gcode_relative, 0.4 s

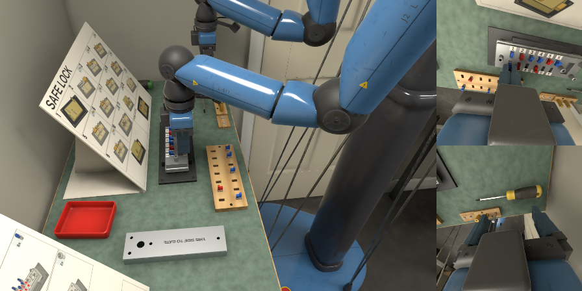R 329 -326 114, 0 0 -100, 0 -100 0, 94. L 421 8 70, 0 0 -100, 0 -100 0, 5. Base. Camera 419 570 575, -11 -74 -67, -99 13 2

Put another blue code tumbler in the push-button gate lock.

T2 G91 G1 X-0.2 Y0.6 Z-9.6 A0.0 B0.0 C0.0 S15.2
